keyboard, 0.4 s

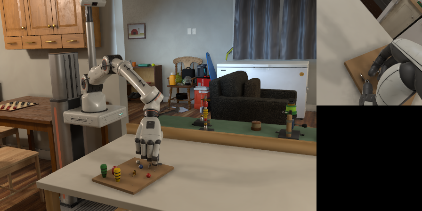R -29 517 1256, -1 100 0, -8 0 -100, 7, tips 25 46 154, 25 88 156, 9 62 102, -14 57 91, -30 56 83. Base. Camera 535, -1 21 98, 100 3 0

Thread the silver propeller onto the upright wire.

> r1 x4 thumb 0 4 0 index 1 -5 1 middle 0 0 3 ring 0 0 3 little -1 0 2
